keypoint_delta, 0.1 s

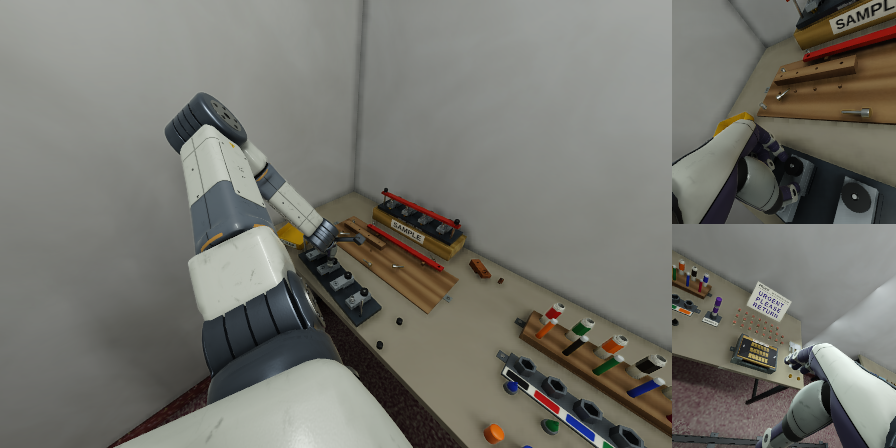R 461 175 -431, 0 100 0, 92 0 40, 96, tips 15 -12 123, 21 106 124, 4 106 125, -13 107 122, -28 104 102. L -16 557 553, 0 100 0, -7 0 -100, 17, tips 15 -24 124, 15 -70 126, 6 -43 74, -10 -40 66, -22 -39 60. Base. Head 67 36. Camera 608, 0 59 81, 100 0 0

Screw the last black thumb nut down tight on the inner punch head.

R500500500 L511498489501501505501501496t500500500i500501500m500500500r500500499l500500500 B500500500 E500500
